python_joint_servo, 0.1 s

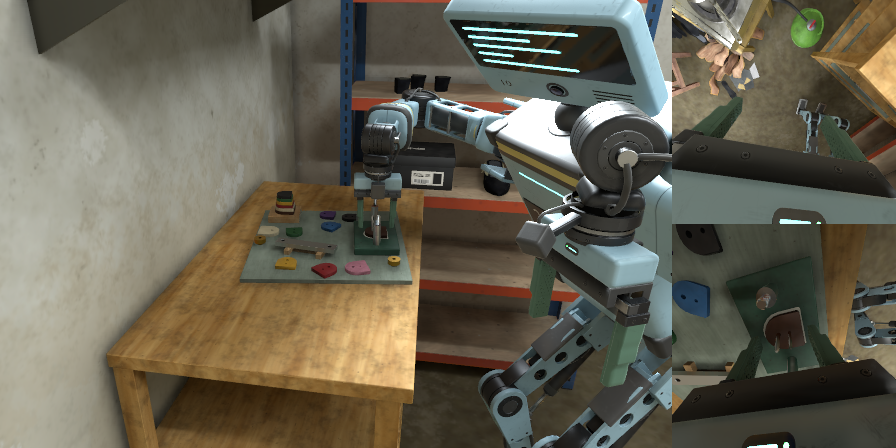R joints 136 72 -104 129 -87 87 -17, 400 -318 62, 0 0 -100, -96 29 0, 64. L joints 15 116 34 106 118 -96 29, 429 418 244, 0 0 -100, 0 -100 0, 110. Torso joints 328. Base. Camera 786 801 575, -23 -89 -40, -97 25 0
right.servo_j([2.380, 1.256, -1.813, 2.257, -1.519, 1.510, -0.289])
right.gripper.move(0.064)
left.servo_j([0.258, 2.030, 0.589, 1.852, 2.060, -1.668, 0.511])
left.gripper.move(0.110)
torso.move(0.328)
base.move(0.000, 0.000, 0.000)

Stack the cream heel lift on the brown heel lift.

right.servo_j([2.435, 1.244, -1.788, 2.214, -1.454, 1.563, -0.214])
right.gripper.move(0.058)
left.servo_j([0.251, 2.029, 0.585, 1.856, 2.056, -1.661, 0.512])
torso.move(0.331)
